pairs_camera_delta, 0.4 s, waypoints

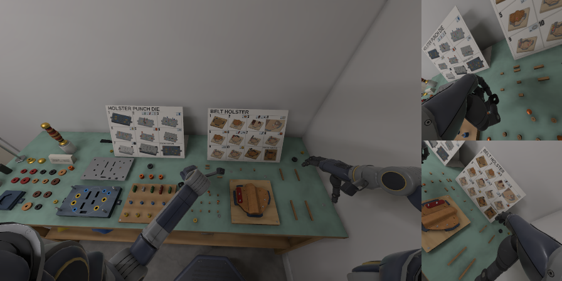R 397 153 583, 0 67 74, -29 -71 64, 96, tips 15 -28 114, 22 121 114, 4 122 116, -12 122 112, -28 115 94. L -76 194 747, 0 67 75, 40 69 -61, 12, tips 18 -28 107, 18 -64 108, 7 -45 63, -10 -42 56, -22 -42 51. Base. Head 3 48. Camera 768, 0 -67 -74

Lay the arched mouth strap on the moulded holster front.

R: position x=+0 y=+0 z=+0 thumb thumb_x=+0 thumb_y=+0 thumb_z=+0 middle middle_x=+0 middle_y=+0 middle_z=+0 ring ring_x=+0 ring_y=+0 ring_z=+0 little little_x=-1 little_y=+3 little_z=-3 | L: position x=+158 y=+9 z=-8 rotation rx=+0.0 ry=+9.8 rz=+10.1 grip=-12 thumb thumb_x=+0 thumb_y=-4 thumb_z=-2 index index_x=+1 index_y=+6 index_z=-2 middle middle_x=+0 middle_y=+0 middle_z=+0 ring ring_x=+0 ring_y=+0 ring_z=+0 little little_x=+1 little_y=+0 little_z=+0 | base forward=+0 left=+0 turn_left=+0.0 | head pan=+0.1 tilt=+0.0
